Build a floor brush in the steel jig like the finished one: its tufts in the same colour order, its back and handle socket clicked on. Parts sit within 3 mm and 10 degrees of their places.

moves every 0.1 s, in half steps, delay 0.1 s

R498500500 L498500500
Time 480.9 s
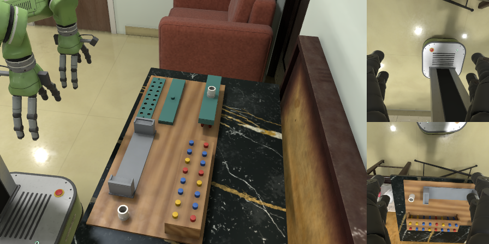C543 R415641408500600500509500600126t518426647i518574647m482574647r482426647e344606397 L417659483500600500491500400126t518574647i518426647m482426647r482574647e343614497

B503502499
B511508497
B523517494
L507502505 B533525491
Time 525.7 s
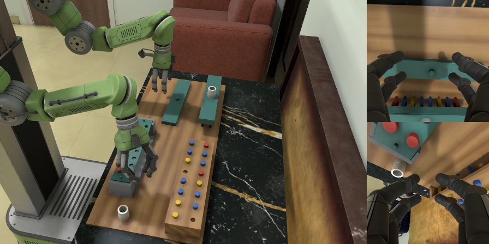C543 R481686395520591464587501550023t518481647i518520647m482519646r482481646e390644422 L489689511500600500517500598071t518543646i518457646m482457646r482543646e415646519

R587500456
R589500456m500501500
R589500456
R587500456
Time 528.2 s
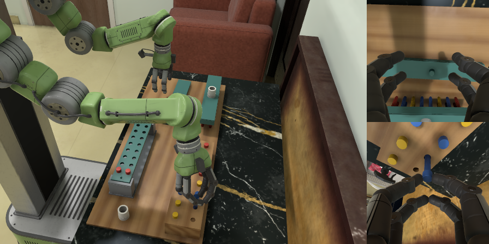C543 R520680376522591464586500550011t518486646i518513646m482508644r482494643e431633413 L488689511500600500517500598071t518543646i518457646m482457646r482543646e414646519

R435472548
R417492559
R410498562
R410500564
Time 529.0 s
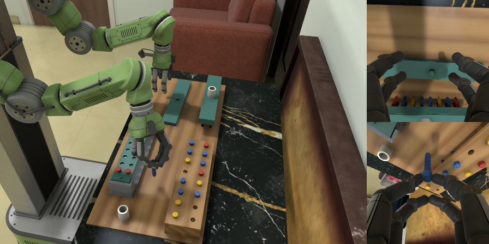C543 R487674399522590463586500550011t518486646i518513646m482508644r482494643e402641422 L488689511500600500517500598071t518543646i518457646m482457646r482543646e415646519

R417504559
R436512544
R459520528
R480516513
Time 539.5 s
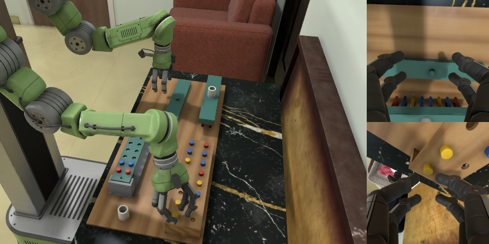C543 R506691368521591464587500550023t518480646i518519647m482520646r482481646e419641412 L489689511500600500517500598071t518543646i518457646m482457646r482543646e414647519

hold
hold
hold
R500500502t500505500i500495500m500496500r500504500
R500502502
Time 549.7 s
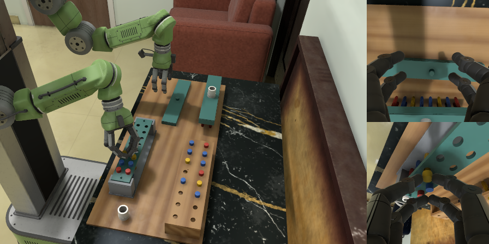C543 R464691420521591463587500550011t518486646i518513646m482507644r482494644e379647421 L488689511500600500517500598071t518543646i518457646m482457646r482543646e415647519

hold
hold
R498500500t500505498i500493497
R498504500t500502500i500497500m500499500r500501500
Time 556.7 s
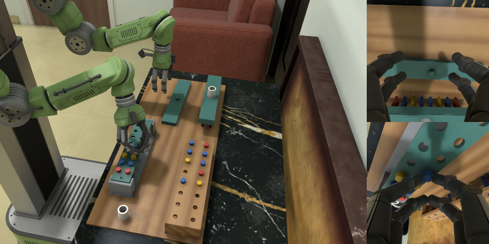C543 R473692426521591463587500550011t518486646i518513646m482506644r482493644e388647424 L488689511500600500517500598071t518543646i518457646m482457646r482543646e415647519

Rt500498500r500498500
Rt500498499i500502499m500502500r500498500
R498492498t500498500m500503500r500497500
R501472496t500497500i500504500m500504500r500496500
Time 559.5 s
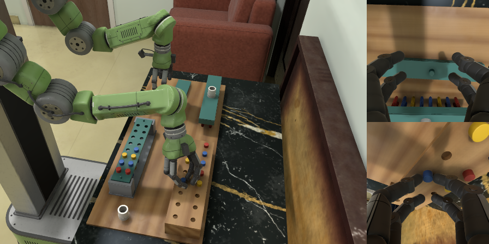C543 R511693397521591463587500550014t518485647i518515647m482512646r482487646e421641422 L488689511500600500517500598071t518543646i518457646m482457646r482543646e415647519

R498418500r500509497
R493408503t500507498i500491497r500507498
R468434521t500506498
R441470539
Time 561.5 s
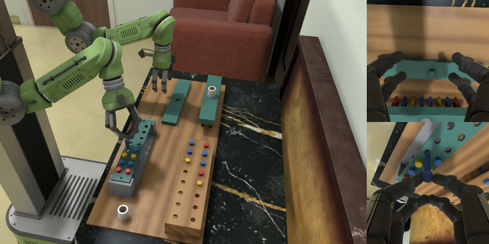C543 R466677427521591463587500550011t518487646i518514646m482507644r482494644e385645422 L488689511500600500517500598071t518543646i518457646m482457646r482543646e415647519

R498528500
R498536500
R498542502
R498544502
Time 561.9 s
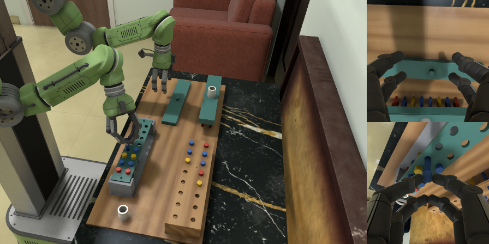C543 R466684427521591463587500550011t518487646i518514646m482507644r482494644e384646422 L488689511500600500517500598071t518543646i518457646m482457646r482543646e415647519

R498538502
R498528500
R498514500
hold
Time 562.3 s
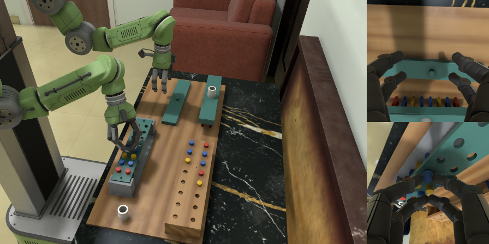C543 R466692427521591463587500550011t518487646i518514646m482507644r482494644e382648421 L488689511500600500517500598071t518543646i518457646m482457646r482543646e415647519

hold
Rt500505499i500493498m500497499r500503499
R498500500t500502499i500498499m500499499r500501499
R498502500t500499500i500501500m500501500r500499500
Ri500501500m500501500
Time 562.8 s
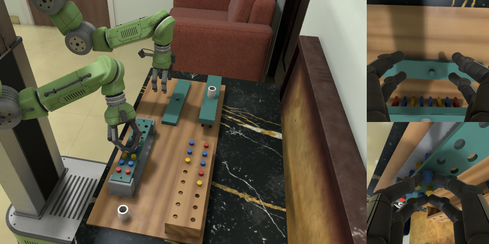C543 R465692427521591463587500550012t518486646i518514646m482507644r482494645e382648421 L488689511500600500517500598071t518543646i518457646m482457646r482543646e415647519

R500498500t500498500i500502500m500502500r500498500
R500492500t500497500i500502500m500503500r500497500
R502472498t500495500i500504500m500507501r500493501
R513456496t500497500m500508501r500491501
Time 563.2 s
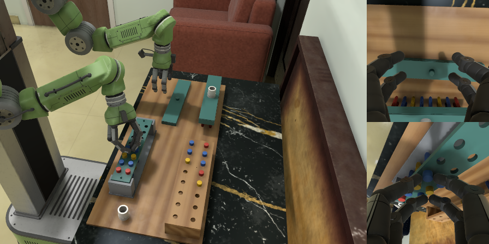C543 R466691427521591463587500550016t518484646i518516646m482509644r482492644e382648421 L488689511500600500517500598071t518543646i518457646m482457646r482543646e415647519

R544466491t500498500m500508501r500491501
R578486485m500506501r500494501
R597498480r500496501
R605500479m500502501
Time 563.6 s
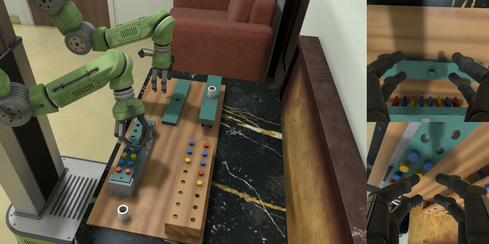C543 R475685425521591463587500550023t518481646i518519646m482517646r482483646e391647425 L488689511500600500517500598071t518543646i518457646m482457646r482543646e415647519

R607502479
R605500479
R605500479
R605502479
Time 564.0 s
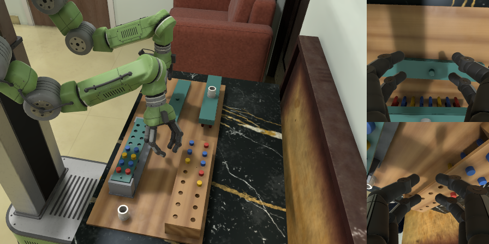C543 R499686421520591463587501550023t518481646i518520646m482520647r482481646e412644428 L489689511500600500517500598071t518543646i518457646m482457646r482543646e415647519

R603502481500498498500
R594502481
R569510487
R540520493
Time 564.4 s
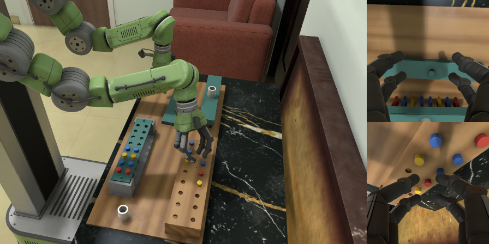C543 R521686416520591463587501550023t518481646i518520646m482520647r482481646e432635429 L489689511500600500517500598071t518543646i518457646m482457646r482543646e415647519

R517528497
R502530498
R498522500
hold
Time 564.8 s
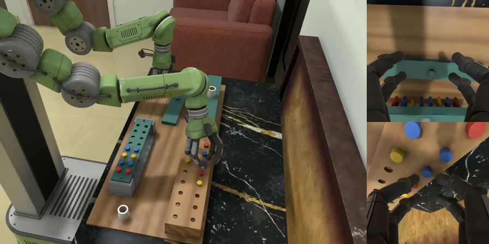C543 R527692415521591463587500550023t518481646i518520646m482520647r482481646e438632429 L488689511500600500517500598071t518543646i518457646m482457646r482543646e414647519

hold
hold
R496500499t500505500i500495500m500495500r500504500
hold
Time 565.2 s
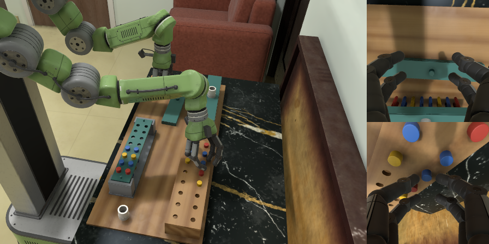C543 R527693415521591463587500550023t518481646i518520646m482519647r482481646e437632429 L489689511500600500517500598071t518543646i518457646m482457646r482543646e414647519

R496500497m500495500r500504500
Rt500504500i500495500m500495500r500504500
Rt500502499i500497499m500497499r500503499
R498496500t500505498i500492497m500492497r500507497
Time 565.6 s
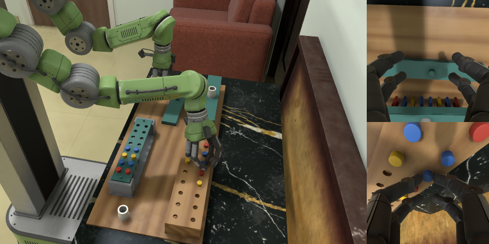C543 R527694415521591463586500550013t518486647i518515647m482514647r482485646e437632429 L488689511500600500517500598071t518543646i518457646m482457646r482543646e414647519

R498474500t500506497i500490496m500492496r500508497
R498446500t500507497m500493497r500508497
R498418500t500507498
R491406503
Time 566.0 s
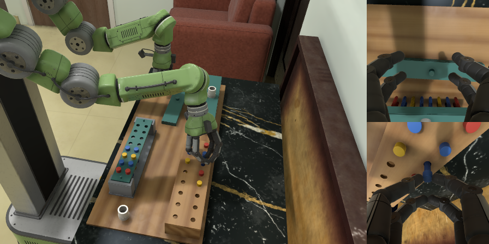C543 R527686415521591464586500550011t518487646i518514646m482507643r482493644e437632429 L489689511500600500517500598071t518543646i518457646m482457646r482543646e414647519

R462432512
R429470523
R410492529
R405498533
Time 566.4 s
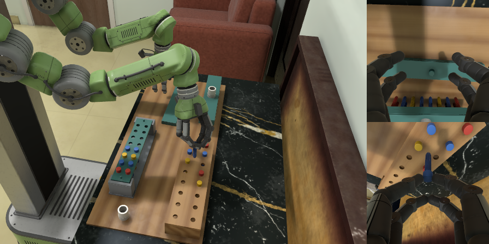C543 R517674418522591464586499551011t518487646i518514646m482507643r482493644e431634429 L489689511500600500517500598071t518543646i518457646m482457646r482543646e414647519

R405500533
R405502533
R405502533
R406502531
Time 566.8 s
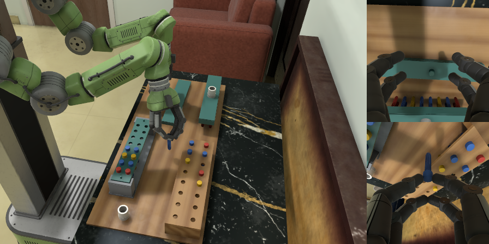C543 R497674426522590464586499551011t518487646i518514646m482507643r482493644e414641430 L488689511500600500517500598071t518543646i518457646m482457646r482543646e415647519

R406502531
R412504530
R434512521
R460520511
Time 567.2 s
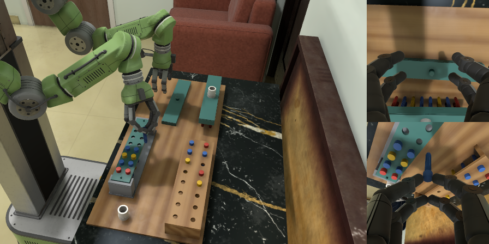C543 R478674432522590464586499551011t518487646i518514646m482507643r482493643e398644428 L488689511500600500517500598071t518543646i518457646m482457646r482543646e415647519

R481516505
hold
hold
hold
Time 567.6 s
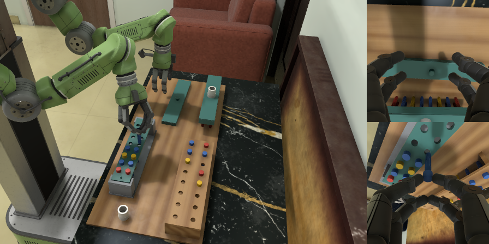C543 R475677433521591463586500550011t518487646i518514646m482507643r482493643e394645427 L489689511500600500517500598071t518543646i518457646m482457646r482543646e415647519

R494502499
R492508499
R494520499
R498532500
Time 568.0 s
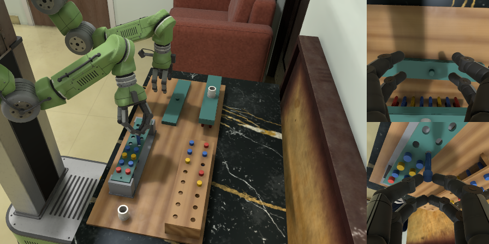C543 R474678433521591463586500550011t518487646i518514646m482507643r482493643e394645426 L488689511500600500517500598071t518543646i518457646m482457646r482543646e415647519

R500544500
R502550500
R500544500
R498530500
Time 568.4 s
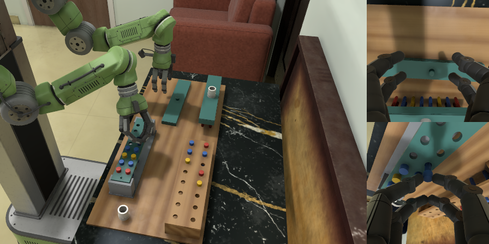C543 R474688433521591463587501550011t518487646i518514646m482507643r482493643e392647426 L489689511500600500517500598071t518543646i518457646m482457646r482543646e415647519

R498516500
hold
hold
hold
R498500500t500503499i500495499m500499500r500501500
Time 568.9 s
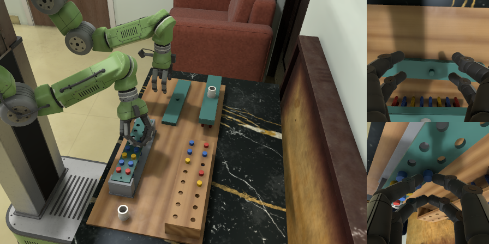C543 R474691433521591463586500550011t518487646i518514646m482507643r482493643e392648425 L488689511500600500517500598071t518543646i518457646m482457646r482543646e415647519

R498502500t500501500i500499500m500499500r500501500
Rt500499500i500501500m500501500r500499500
Rt500498500i500501500m500502500r500498500
Rt500497500i500502500m500503500r500497500
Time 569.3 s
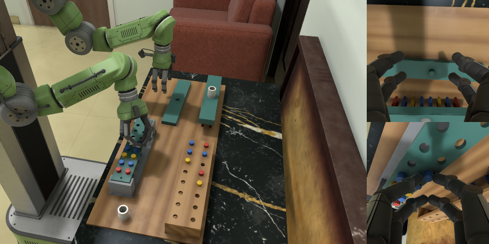C543 R474692433521591463586500550014t518486647i518515647m482507644r482492644e391648425 L488689511500600500517500598071t518543646i518457646m482457646r482543646e415647519

R498494500t500497500i500503500m500503500r500497500
R502474500t500496500i500504500m500504500r500496500
R508458499i500503500m500507502r500494502
R536466494m500508502r500493502
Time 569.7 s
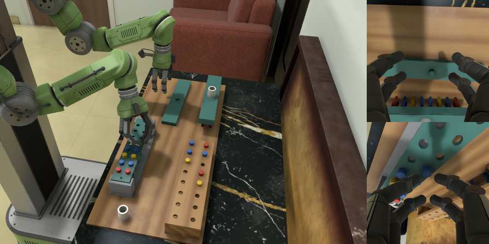C543 R475688433521591463586500550021t518482647i518518647m482511644r482489644e392648426 L488689511500600500517500598071t518543646i518457646m482457646r482543646e415647519

R565484489m500507502r500494502
R585496488r500496501
R593502487m500503501r500497501
R598502486
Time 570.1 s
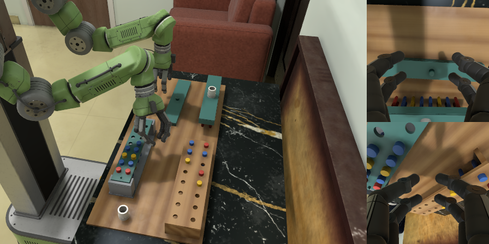C543 R490685431521591463587501550023t518480647i518519647m482518646r482482646e403646429 L489689511500600500517500598071t518543646i518457646m482457646r482543646e415647519

R594502485
R587502486
R577504489
R552512493
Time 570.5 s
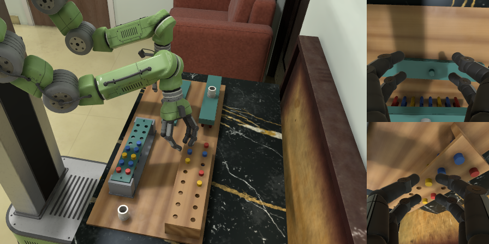C543 R510686428520591463587501550023t518480647i518519647m482519646r482481646e421640432 L489689511500600500517500598071t518543646i518457646m482457646r482543646e415647519

R529522495
R512528498
R502528500
R496518499
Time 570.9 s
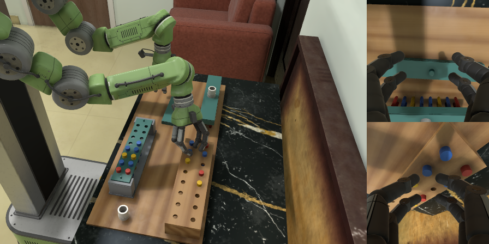C543 R517692427521591463587501550023t518480647i518519647m482519646r482481646e428637433 L489689511500600500517500598071t518543646i518457646m482457646r482543646e414647519

R498504500
hold
hold
R498500500t500503500i500497500m500498500r500503500
R498502498t500505500i500495500m500496500r500505500
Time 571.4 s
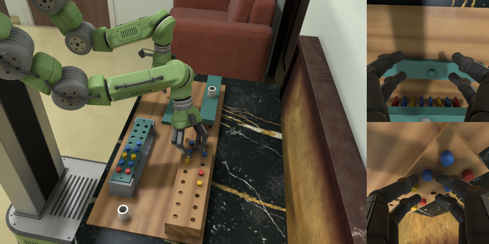C543 R517693427521591463586500550023t518480647i518519647m482519646r482481647e428638433 L488689511500600500517500598071t518543646i518457646m482457646r482543646e415647519

R498502498t500505500i500495500
Rt500505500i500495500m500496500r500505500
Rm500496500
R498494500t500503499i500494498m500496499r500504499
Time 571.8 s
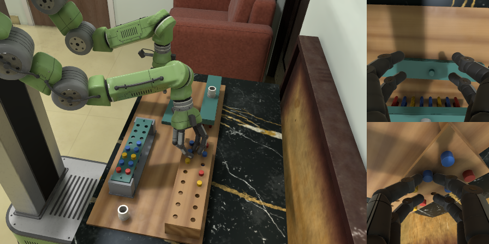C543 R517694427521591463586500550014t518486647i518515647m482515646r482486647e428638433 L488689511500600500517500598071t518543646i518457646m482457646r482543646e415647519

R498474500t500506497i500489496m500492497r500508497
R498446500i500489495r500508496
R498418500t500509497i500488496m500493497r500508497
R490408500i500489496
